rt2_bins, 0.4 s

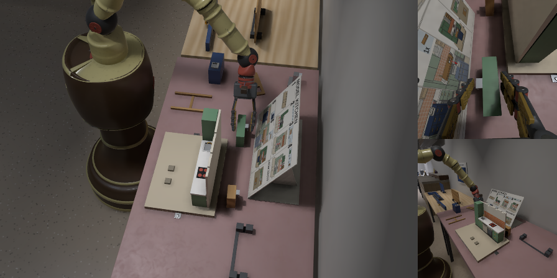R 599 -352 64, -8 -58 -81, -99 14 0, 59. Base. Camera 474 -1525 1511, -1 61 -79, 100 -2 -2

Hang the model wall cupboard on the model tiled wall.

0 128 128 128 128 128 128 185 128 128 128
